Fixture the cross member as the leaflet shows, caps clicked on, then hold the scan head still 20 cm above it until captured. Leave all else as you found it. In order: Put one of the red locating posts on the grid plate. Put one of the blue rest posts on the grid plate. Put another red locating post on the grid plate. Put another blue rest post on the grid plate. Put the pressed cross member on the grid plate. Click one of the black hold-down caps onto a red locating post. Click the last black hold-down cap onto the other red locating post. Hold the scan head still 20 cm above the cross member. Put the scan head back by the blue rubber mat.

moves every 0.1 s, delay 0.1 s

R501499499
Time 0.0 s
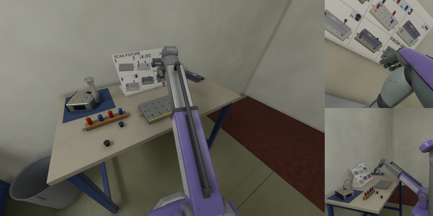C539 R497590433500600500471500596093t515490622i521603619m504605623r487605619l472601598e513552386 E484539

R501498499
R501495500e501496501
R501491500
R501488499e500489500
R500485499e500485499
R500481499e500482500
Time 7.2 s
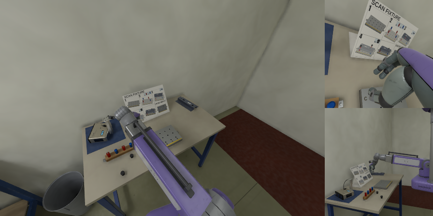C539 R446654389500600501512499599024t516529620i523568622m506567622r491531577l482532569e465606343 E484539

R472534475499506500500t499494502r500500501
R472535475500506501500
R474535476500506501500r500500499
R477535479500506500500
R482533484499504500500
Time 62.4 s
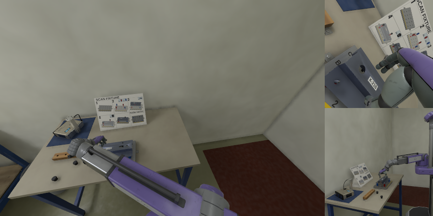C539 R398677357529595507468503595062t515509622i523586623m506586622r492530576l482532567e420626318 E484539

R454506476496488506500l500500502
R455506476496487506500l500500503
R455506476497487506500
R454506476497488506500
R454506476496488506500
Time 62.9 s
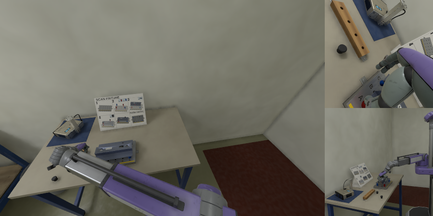C539 R370681343518598507446504584062t515509622i523586623m506586622r492531578l482532570e403628310 E484539

R454506476496487507500
R455506477497487507500
R454506476497488506500
R454506477496488506500
R455507477496488506500
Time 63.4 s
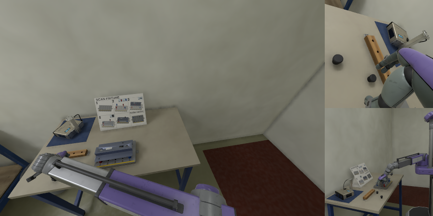C539 R347684331509600504429503571062t515509622i523586623m506586622r492531578l482532570e391631305 E484539

R458509478497488506500
R465513482497490505500
R478518489498494504500
R489519494499497503500
R497512498
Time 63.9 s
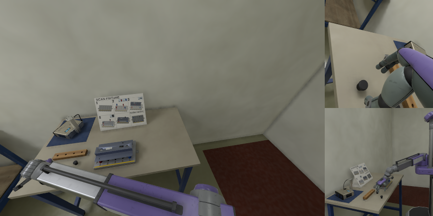C539 R329691322501600501419500558062t515509622i523586623m506586622r492531578l482532570e378637303 E484539

hold
hold
hold
R501506500t500502500i500497500m500498500
R501513500t500505500i500493500m500495500
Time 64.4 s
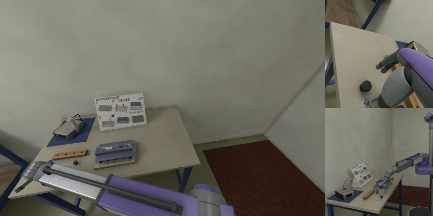C539 R328693321500600500418500558062t515509622i523586623m506586622r492531578l482532570e378640302 E484539

R501517500500499500500t500508500m500492500
R501518500t500510500i500494500m500490500
R501515501i500494500m500495500
R501510500t500502500i500499500m500499500
R501505500t500500499i500497500m500498500r500500499l501500500
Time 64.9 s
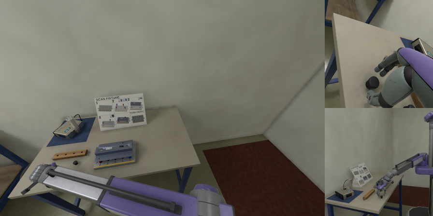C539 R328702322500600500418500557041t515520622i523576623m506576623r492531578l482532570e378648303 E484539

Rt500494500i500499500m500499500r500501500l500500501
Rt500498500i500498500m500498500
R501499500t499500500i501500500m500501500
Rt501511498i500496499m500496499r500499497l501500498
R501500500t500503500i500498500m500498500r500499499l501501500
R501501500t500504500i500497500m500496500
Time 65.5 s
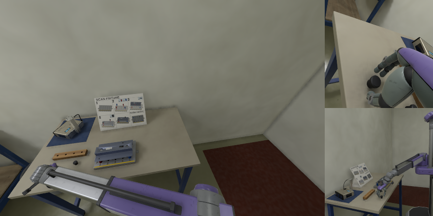C539 R328703321500600500418500557039t515520621i524574623m506574622r492532578l482532570e378649303 E484539

Rt499502501m500497501
Ri500497500m500496500l500500501
Rt500504500i500497500m500496500
Rt500504500m500495500
Rt500504500i500497500
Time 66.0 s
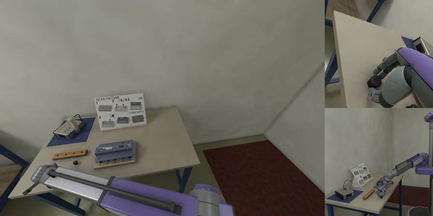C539 R328704322500600500418500557028t515525622i524569623m506568623r492531578l482532570e378650303 E484539

Rt500504500i500497500m500496500
Rt500504500i500497500m500495500
Rt500499500i500497500m501500500
Ri500496500m500501500
Rt501510497i499498499m500495498l501500500
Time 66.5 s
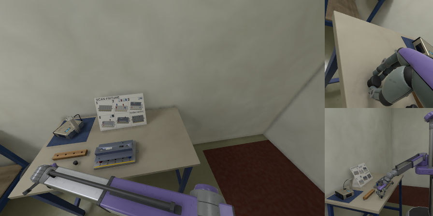C539 R328704322500600500418500557022t515528622i524565623m506564623r492531578l482532570e378650303 E484539

Rt502523492i499493498m499488496r500499496l501499497
Rl502499496
Rt502521492i499490498m499488495r500499496
R501497500t502522491i498489497m500487494r500499496l502500496
R502488500r500499496l501499496
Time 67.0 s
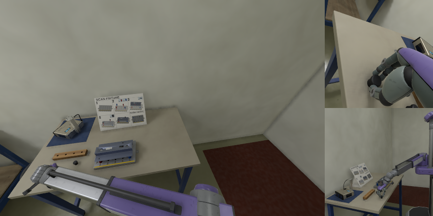C539 R328704322500600500418500557018t515531621i524565623m506563623r492530575l483531567e378650303 E484539

R504478501r500499496l501499496
R509472503499497500500r500499496l501499496
R517472507499494500500t502523491r500499496
R529476512500490500500i498489497r500499496l501500498
R540480517500486500500t502524490i498488497m498487494r500499496l500501498
